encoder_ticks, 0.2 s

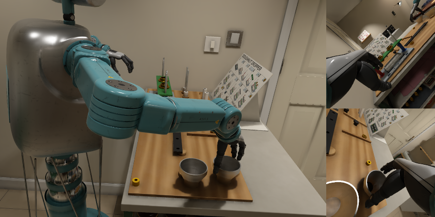R joints 89 103 -96 108 96 -40 -14, 397 -502 78, -1 0 -100, 97 26 -1, 96, tips 16 -11 124, 21 104 125, 4 104 125. L joints 4 29 32 134 81 -86 -28, 389 282 142, 30 -30 -91, -64 64 -43, 54, tips 15 -12 125, 21 -81 126, 4 -82 125. Torso joints 298. Base. Camera -124 -943 532, 49 77 -41, 86 -51 7
3064,3217,961,3280,3137,1587,1891,96,16,-11,124,21,104,125,4,104,125,2089,2379,2412,3575,2969,1069,1735,54,15,-12,125,21,-81,126,4,-82,125,298,0,0,2048

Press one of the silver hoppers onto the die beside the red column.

3063,3218,960,3281,3136,1590,1890,96,16,-7,124,21,100,125,4,102,125,2089,2379,2412,3575,2969,1069,1735,54,16,-12,125,21,-81,126,4,-82,125,298,0,0,2048
